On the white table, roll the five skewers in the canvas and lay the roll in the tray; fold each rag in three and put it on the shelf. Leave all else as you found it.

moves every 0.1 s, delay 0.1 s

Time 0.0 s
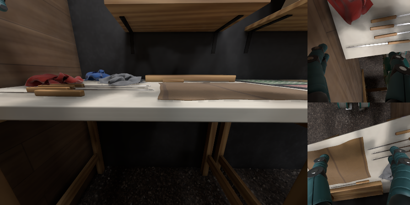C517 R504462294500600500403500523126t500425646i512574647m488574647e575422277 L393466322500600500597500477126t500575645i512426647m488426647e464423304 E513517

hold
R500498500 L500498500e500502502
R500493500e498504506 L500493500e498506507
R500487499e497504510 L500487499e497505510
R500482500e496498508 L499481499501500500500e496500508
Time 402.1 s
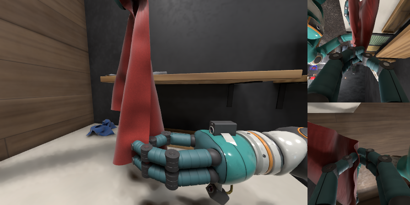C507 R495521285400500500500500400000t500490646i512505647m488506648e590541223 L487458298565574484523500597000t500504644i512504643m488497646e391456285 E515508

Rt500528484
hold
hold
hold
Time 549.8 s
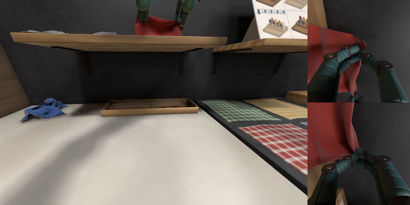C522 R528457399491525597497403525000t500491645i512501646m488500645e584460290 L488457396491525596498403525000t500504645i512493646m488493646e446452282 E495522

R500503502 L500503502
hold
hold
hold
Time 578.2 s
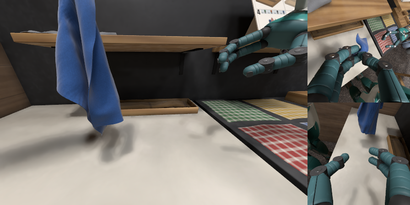C522 R540504304415552489477482596042t500470646i512529646m488529646e633475249 L464463303555572543583462458000t500505646i512493648m488500647e373452242 E495522

hold
hold
hold
hold
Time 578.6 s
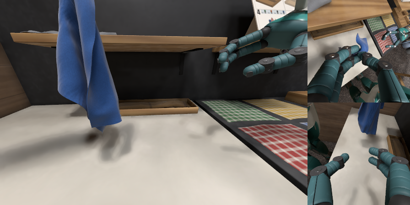C522 R540504304415552489477482596042t500470646i512529646m488529646e633475249 L464463303555572543583462458000t500505646i512493648m488500647e373452242 E495522

hold
hold
hold
hold
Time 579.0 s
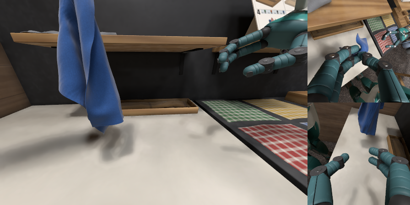C522 R540504304415552489477482596042t500470646i512529646m488529646e633475249 L464463303555572543583462458000t500505646i512493648m488500647e373452242 E495522

hold
hold
hold
hold
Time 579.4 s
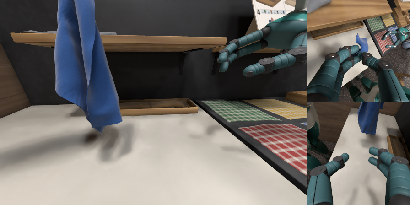C522 R540504304415552489477482596042t500470646i512529646m488529646e633475249 L464463303555572543583462458000t500505646i512493648m488500647e373452242 E495522

hold
hold
hold
hold
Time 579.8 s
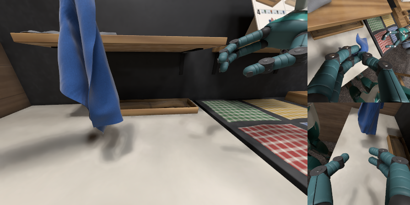C522 R540504304415552489477482596042t500470646i512529646m488529646e633475249 L464463303555572543583462458000t500505646i512493648m488500647e373452242 E495522

hold
hold
hold
hold
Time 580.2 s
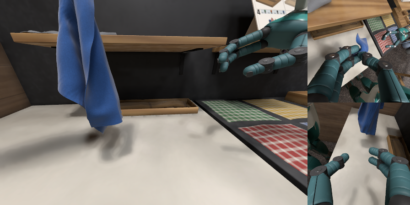C522 R540504304415552489477482596042t500470646i512529646m488529646e633475249 L464463303555572543583462458000t500505646i512493648m488500647e373452242 E495522

hold
hold
hold
hold
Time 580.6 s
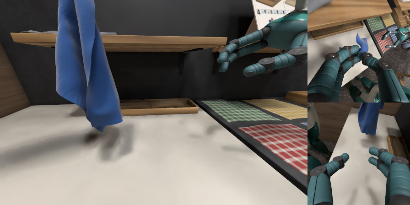C522 R540504304415552489477482596042t500470646i512529646m488529646e633475249 L464463303555572543583462458000t500505646i512493648m488500647e373452242 E495522

hold
hold
hold
hold
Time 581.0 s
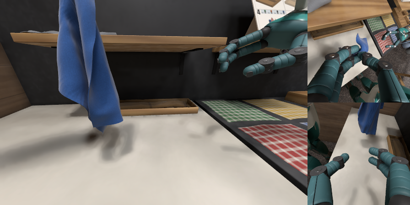C522 R540504304415552489477482596042t500470646i512529646m488529646e633475249 L464463303555572543583462458000t500505646i512493648m488500647e373452242 E495522

hold
R498500500499500501500 L500500500501502501500
R496501500 L500500500502505502500
R494502500498499503500 L500500501504509504500
R491501500497498504500 L500500501506512506500
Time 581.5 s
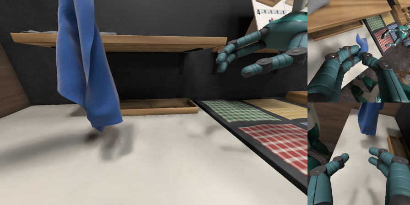C522 R538504304414550488477484596042t500470646i512529646m488529646e632476250 L464463303556572541580466451000t500505646i512493648m488500647e374453243 E495522

R490501500497499504500 L500500500506513507500
R490501500497499504500 L500500500506514507500
R490502499496498504500 L500500500506514506500
R490502499496498505500 L500500501506514506500
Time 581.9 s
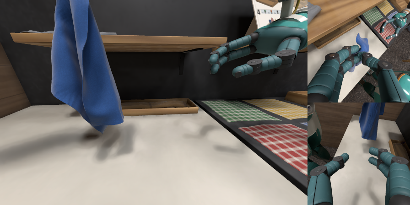C522 R534504303412544483475487596042t500470646i512529646m488529646e630481253 L464463303557574536570479432000t500505646i512493648m488500647e375454245 E495522

R490501500497499505500 L500500501506513507500
R490501500497499504500 L500500500506513507500
R490501500497499504500 L500499500507514506500
R490501500497499504500 L500500500507514506500
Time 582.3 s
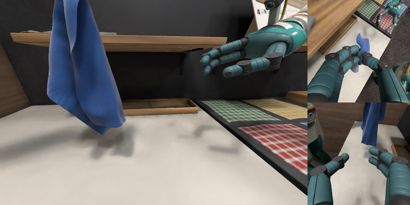C522 R529505303409537479474490596042t500470646i512529646m488529646e628485256 L464463303557576532556493417000t500505646i512493648m488500647e376455248 E495522

R490502500497499504500 L500501500506514506500
R490502500498499503500 L501500501506514506500
R489502500498500502500 L501501501506514506500
R489501500497500502500 L501500501506514505500
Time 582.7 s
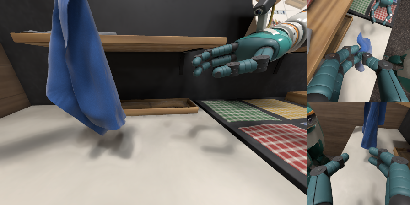C522 R524505303408531477474493596042t500470646i512529646m488529646e626489258 L464464303556579526534507406000t500505646i512493648m488500647e378456251 E495522

R489501499497500502500 L501501500506514505500
R490501499498500502500 L501501500506514505500
R490501499498500503500 L501501500506514505500
R489501500497500503500e493514504 L501500501506514505500
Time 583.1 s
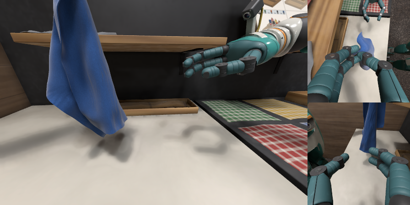C522 R519506303407527476474496596042t500470646i512529646m488529646e623492260 L464464303555580522512518402000t500505646i512493648m488500647e380458254 E495522

R489502500497500502500 L501500501506514506500
R489502500498500502500 L501501500506514506500
R490501500498500502500 L502501500507514505500e504498504
R490501500497500502500 L501501500506513505500
